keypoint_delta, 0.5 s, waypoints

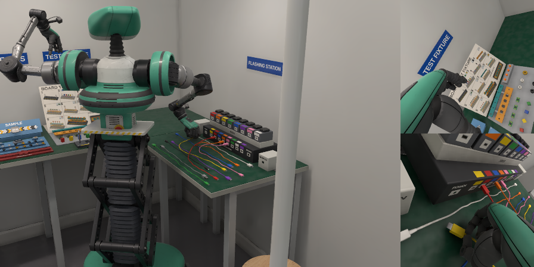R -45 757 2120, 0 100 0, 88 0 -47, 0, tips 18 40 106, 19 54 108, 6 44 68, -10 41 61, -22 40 55. L -784 253 2118, 0 100 0, -12 0 -99, 96, tips 15 12 123, 21 -106 124, 4 -106 125, -13 -107 122, -28 -104 102. Base. Camera 763, 0 32 95, 100 0 0

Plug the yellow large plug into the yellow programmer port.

R506454471509501515507500498t501503498i501496498m500500502r500500501l501500501 L500500499 B500500500
